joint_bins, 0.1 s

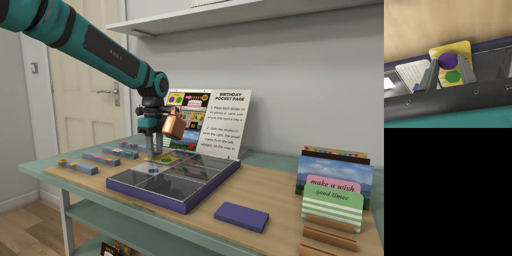R joints 13 6 105 0 68 93, 683 -148 61, 0 0 -100, 96 -27 0, 35. Camera -8 -464 288, 95 26 -19, 26 -97 0

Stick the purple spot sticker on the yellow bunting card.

128 128 129 128 127 128 75
